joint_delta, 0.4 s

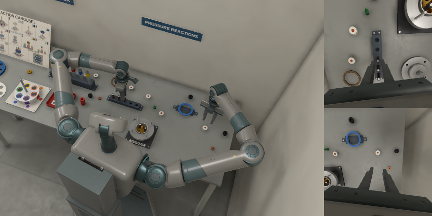R joints 120 55 -105 110 -71 94 -124, 537 -320 201, -1 0 -100, -4 -100 0, 36. L joints 101 47 -99 120 96 -86 -4, 518 221 74, 0 0 -100, -97 -24 0, 24. Torso joints 586. Base. Camera -421 -423 1623, 52 21 -83, 46 -89 6

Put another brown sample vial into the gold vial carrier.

R501500500499501501500500 L497498482500490516506485 T499 B500500500
